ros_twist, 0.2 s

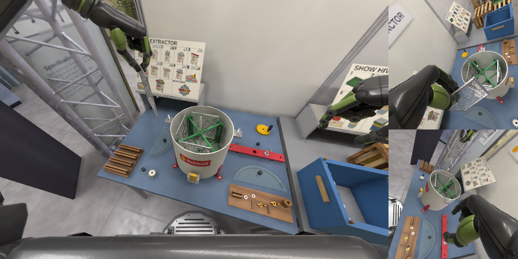R 265 -306 1191, 0 0 -100, 65 76 0, 30, tips 15 16 124, 15 78 125, 6 44 74, -10 40 66, -21 39 59. L 472 149 1228, 1 -2 -100, -39 92 -3, 0, tips 15 -37 124, 23 -52 125, 4 -50 125, -10 -43 56, -22 -42 51. Base. Camera 99 -1 1396, 64 0 -77, 0 -100 0

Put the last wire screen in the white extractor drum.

right_twist: {linear: {x: 0.000, y: 0.000, z: 0.000}, angular: {x: 0.00, y: 0.00, z: 0.00}}
right_gripper: {position: 0.030}
right_thumb: {thumb_x: 0.000, thumb_y: 0.000, thumb_z: 0.000}
right_index: {index_x: 0.000, index_y: 0.000, index_z: 0.000}
right_middle: {middle_x: 0.000, middle_y: 0.000, middle_z: 0.000}
right_ring: {ring_x: 0.000, ring_y: 0.000, ring_z: 0.000}
right_little: {little_x: 0.000, little_y: 0.000, little_z: 0.000}
left_twist: {linear: {x: -0.047, y: -0.223, z: 0.055}, angular: {x: -0.02, y: 0.00, z: -0.47}}
left_gripper: {position: 0.000}
left_thumb: {thumb_x: 0.000, thumb_y: 0.000, thumb_z: 0.000}
left_index: {index_x: 0.000, index_y: 0.000, index_z: 0.000}
left_middle: {middle_x: 0.000, middle_y: 0.000, middle_z: 0.000}
left_ring: {ring_x: 0.000, ring_y: 0.000, ring_z: 0.000}
left_little: {little_x: 0.000, little_y: 0.000, little_z: 0.000}
cmd_vel: {linear: {x: 0.000, y: 0.000}, angular: {z: 0.00}}
